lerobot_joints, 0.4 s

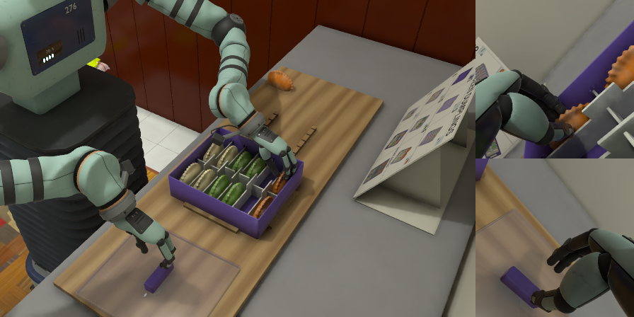R joints 68 70 -73 114 64 -70 90, 523 -234 103, 0 0 -100, 100 3 0, 36, tips 13 15 104, 18 64 105, 4 63 105. L joints 57 37 -58 95 32 -80 96, 607 106 74, 31 0 -95, -95 -1 -31, 12, tips 12 -27 105, 18 -52 106, 4 -51 105. Torso joints 245. Base. Camera 928 -603 842, -38 62 -68, 85 53 1
{"right_j1.pos": 68.3, "right_j2.pos": 70.4, "right_j3.pos": -72.9, "right_j4.pos": 113.5, "right_j5.pos": 64.3, "right_j6.pos": -69.8, "right_j7.pos": 90.3, "right_grip.pos": 44, "right_thumb_x.pos": 12.8, "right_thumb_y.pos": 15.1, "right_thumb_z.pos": 104.5, "right_index_x.pos": 18.1, "right_index_y.pos": 63.7, "right_index_z.pos": 105.4, "right_middle_x.pos": 3.9, "right_middle_y.pos": 63.3, "right_middle_z.pos": 105.2, "left_j1.pos": 56.9, "left_j2.pos": 37.4, "left_j3.pos": -58.2, "left_j4.pos": 94.6, "left_j5.pos": 32.1, "left_j6.pos": -80.0, "left_j7.pos": 95.7, "left_grip.pos": 14, "left_thumb_x.pos": 12.4, "left_thumb_y.pos": -27.0, "left_thumb_z.pos": 104.9, "left_index_x.pos": 17.6, "left_index_y.pos": -51.8, "left_index_z.pos": 105.9, "left_middle_x.pos": 3.5, "left_middle_y.pos": -50.7, "left_middle_z.pos": 105.0, "t1.pos": 245.1, "forward.pos": 0.0, "left.pos": 0.0, "turn_left.pos": 0.0}

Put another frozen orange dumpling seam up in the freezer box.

{"right_j1.pos": 68.3, "right_j2.pos": 70.4, "right_j3.pos": -72.9, "right_j4.pos": 113.6, "right_j5.pos": 64.3, "right_j6.pos": -69.9, "right_j7.pos": 90.3, "right_grip.pos": 45, "right_thumb_x.pos": 12.9, "right_thumb_y.pos": 14.9, "right_thumb_z.pos": 104.5, "right_index_x.pos": 18.1, "right_index_y.pos": 63.8, "right_index_z.pos": 105.4, "right_middle_x.pos": 3.9, "right_middle_y.pos": 63.4, "right_middle_z.pos": 105.2, "left_j1.pos": 58.5, "left_j2.pos": 38.6, "left_j3.pos": -55.3, "left_j4.pos": 97.9, "left_j5.pos": 37.0, "left_j6.pos": -84.6, "left_j7.pos": 94.7, "left_grip.pos": 17, "left_thumb_x.pos": 12.6, "left_thumb_y.pos": -26.2, "left_thumb_z.pos": 104.9, "left_index_x.pos": 17.6, "left_index_y.pos": -51.8, "left_index_z.pos": 105.9, "left_middle_x.pos": 3.5, "left_middle_y.pos": -52.1, "left_middle_z.pos": 105.6, "t1.pos": 245.1, "forward.pos": 0.1, "left.pos": -0.1, "turn_left.pos": 0.0}
